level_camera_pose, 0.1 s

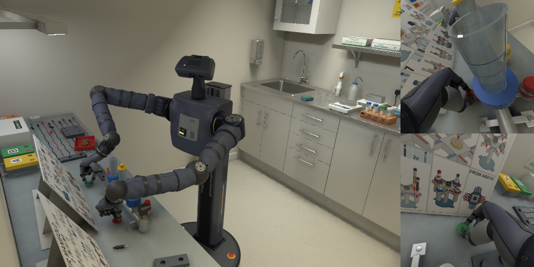R -481 767 1261, 1 98 -20, -100 -1 -8, 1, tips 15 36 124, 15 61 125, 6 44 68, -10 40 59, -21 40 54. L -294 767 1005, 14 98 16, 74 0 -67, 2, tips 15 -35 125, 16 -59 126, 7 -44 66, -10 -41 59, -21 -40 53. Base. Camera 793, 1 38 93, 100 -4 0
R380692565501598480400499492001t500500500i500500500m500500500r500500500l500500500 L427692501514598516574500433002t500500500i500500500m500500500r500500500l500500500 B500500500

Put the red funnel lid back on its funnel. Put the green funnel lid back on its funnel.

R380690565501598480400499492000t501508497i501493498m500500498r500501499l500500499 L427690501514598516574500433000t501492497i501507497m500499498r499499499l500499499
